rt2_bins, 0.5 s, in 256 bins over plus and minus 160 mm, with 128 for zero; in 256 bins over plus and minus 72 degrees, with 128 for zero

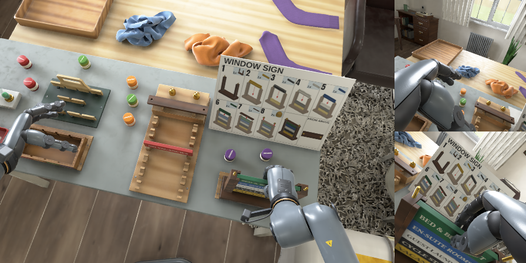R 437 -422 1042, 12 -2 -99, 95 -28 12, 10, tips 17 34 124, 25 60 125, 6 60 125, -14 42 57. L 576 81 1222, 24 -70 -67, -94 -35 3, 96, tips 17 13 122, 29 -106 123, 6 -107 125, -18 -107 121. Base. Camera 293 -209 1858, 36 -3 -93, -8 -100 0

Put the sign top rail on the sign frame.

0 128 129 141 128 128 128 164 128 116 128 129 140 128 128 140 128 128 126 133 128 128 128 128 128 128 0 128 128 128 128 128 128 128 128 128 128 128 128 128 128 128
